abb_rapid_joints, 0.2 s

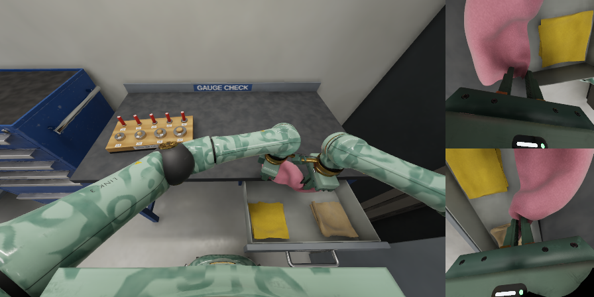R joints 42 63 -53 121 97 -107 -4, 378 -304 838, 0 0 -100, 100 -3 0, 8. L joints 71 -20 -85 57 93 -105 -7, 425 -167 834, 3 -1 -100, -90 43 -4, 25. Torso joints 314. Base. Head 0 52. Camera 150 0 1343, 62 0 -79, 0 -100 0
T_ROB_R: MoveAbsJ [42.0,63.1,-53.3,120.8,97.3,-107.2,-3.6], vmax, fine, tool0;
T_ROB_R: g_MoveTo 7.8;
T_ROB_L: MoveAbsJ [71.3,-19.8,-85.0,56.9,92.7,-104.6,-6.5], vmax, fine, tool0;
T_ROB_L: g_MoveTo 25.0;
Set_torso [313.7];
Set_base [0.0,0.0,0.0];
Set_head [-0.1,51.9];

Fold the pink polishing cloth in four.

T_ROB_R: g_MoveTo 5.8;
T_ROB_L: MoveAbsJ [71.4,-20.4,-84.8,55.3,92.3,-104.1,-7.7], vmax, fine, tool0;
T_ROB_L: g_MoveTo 17.4;
